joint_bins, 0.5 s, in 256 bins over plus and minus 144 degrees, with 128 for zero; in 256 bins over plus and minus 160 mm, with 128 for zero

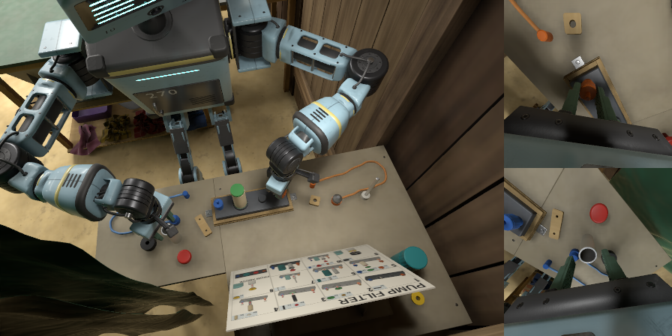R joints 113 27 -93 98 87 -87 16, 498 -96 115, 1 -1 -100, 82 -57 1, 50. L joints 112 57 -100 118 -98 80 -70, 436 261 74, 1 0 -100, 74 -67 1, 29. Torso joints 421. Base. Camera 786 148 889, -48 4 -87, 18 98 -6

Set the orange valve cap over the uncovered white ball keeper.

128 128 128 128 128 128 128 116 130 128 126 128 129 127 75 45 126 128 128 128
